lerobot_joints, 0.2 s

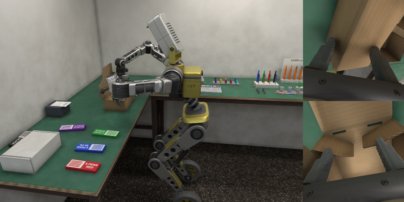R joints 116 34 -120 99 -71 73 -33, 457 -156 843, 2 0 -100, -100 1 -2, 72. L joints 97 43 -100 109 -72 56 -109, 415 48 840, 0 -52 -86, 18 -84 51, 59. Torso joints 269. Base. Camera -62 1448 1432, 16 -91 -38, -99 -17 -3
{"right_j1.pos": 116.4, "right_j2.pos": 34.2, "right_j3.pos": -120.2, "right_j4.pos": 99.0, "right_j5.pos": -70.9, "right_j6.pos": 72.8, "right_j7.pos": -33.1, "right_grip.pos": 66, "left_j1.pos": 97.1, "left_j2.pos": 42.5, "left_j3.pos": -99.5, "left_j4.pos": 109.2, "left_j5.pos": -71.9, "left_j6.pos": 55.9, "left_j7.pos": -108.7, "left_grip.pos": 53, "t1.pos": 269.0, "forward.pos": 0.0, "left.pos": 0.0, "turn_left.pos": 0.0}

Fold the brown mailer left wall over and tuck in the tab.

{"right_j1.pos": 115.9, "right_j2.pos": 34.2, "right_j3.pos": -120.5, "right_j4.pos": 99.3, "right_j5.pos": -70.9, "right_j6.pos": 72.6, "right_j7.pos": -33.4, "right_grip.pos": 66, "left_j1.pos": 101.3, "left_j2.pos": 33.9, "left_j3.pos": -102.2, "left_j4.pos": 103.8, "left_j5.pos": -74.0, "left_j6.pos": 63.5, "left_j7.pos": -107.5, "left_grip.pos": 49, "t1.pos": 266.3, "forward.pos": 0.0, "left.pos": 0.0, "turn_left.pos": 0.0}
